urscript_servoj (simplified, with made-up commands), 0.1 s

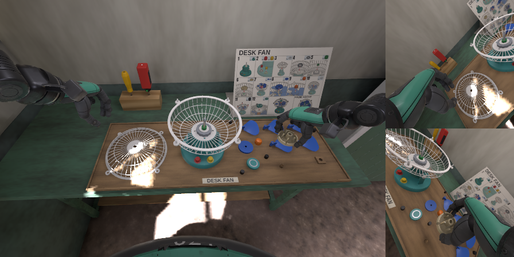R joints 89 88 -107 118 79 -36 2, 422 -309 992, 0 0 -100, 87 50 0, 55, tips 15 10 125, 23 79 126, 6 80 125, -10 41 59, -21 40 53. L joints 61 86 -62 133 64 -61 40, 410 254 1090, 0 0 -100, -98 22 0, 23, tips 15 -28 124, 24 -66 125, 7 -65 126, -10 -40 66, -21 -39 60. Torso joints 372. Base. Head 0 49. Camera 88 0 1426, 64 0 -77, 0 -100 0
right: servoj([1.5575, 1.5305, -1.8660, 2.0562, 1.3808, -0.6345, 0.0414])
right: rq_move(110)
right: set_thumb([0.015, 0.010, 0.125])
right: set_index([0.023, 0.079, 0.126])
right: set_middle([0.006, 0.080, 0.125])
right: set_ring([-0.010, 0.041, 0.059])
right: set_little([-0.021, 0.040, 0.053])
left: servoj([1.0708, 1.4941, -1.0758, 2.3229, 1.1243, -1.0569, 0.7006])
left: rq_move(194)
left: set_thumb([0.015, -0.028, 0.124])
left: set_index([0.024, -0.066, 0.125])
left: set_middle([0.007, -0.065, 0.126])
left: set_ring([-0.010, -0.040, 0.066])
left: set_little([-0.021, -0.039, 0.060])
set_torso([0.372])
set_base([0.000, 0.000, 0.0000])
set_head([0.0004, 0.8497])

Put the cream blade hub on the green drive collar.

right: servoj([1.6516, 1.4371, -1.8760, 2.1276, 1.2129, -0.7413, 0.3768])
right: rq_move(150)
right: set_thumb([0.015, 0.016, 0.125])
right: set_index([0.024, 0.077, 0.125])
right: set_middle([0.006, 0.077, 0.125])
left: servoj([1.0702, 1.4942, -1.0763, 2.3219, 1.1241, -1.0555, 0.7000])
left: rq_move(195)
left: set_middle([0.007, -0.065, 0.125])
left: set_ring([-0.010, -0.041, 0.066])
left: set_little([-0.021, -0.039, 0.059])
set_base([0.000, 0.000, 0.0001])
set_head([0.0006, 0.8486])
